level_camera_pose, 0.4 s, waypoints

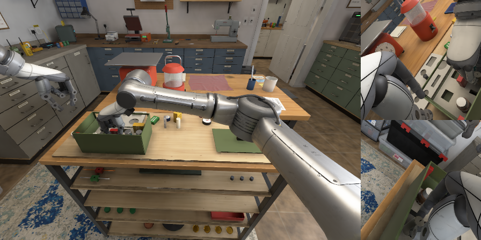R -247 386 426, -4 100 0, -100 -4 5, 4, tips 16 37 134, 17 66 136, 7 48 68, -11 46 60. L -380 257 436, 0 100 0, -51 0 -86, 10, tips 15 -32 134, 16 -70 136, 7 -47 80, -11 -44 71. Base. Head 3 36. Camera 1301, 0 59 81, 100 0 0
R438596356496600500400496505004t500500500i500500500m500500500r500500500 L405564359500600500449500414010t500500500i500500500m500500500r500500500 B500500500 E500500

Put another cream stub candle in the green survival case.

R438599357496600501400496505000t500501500i500499500r500499501 Lt499500500
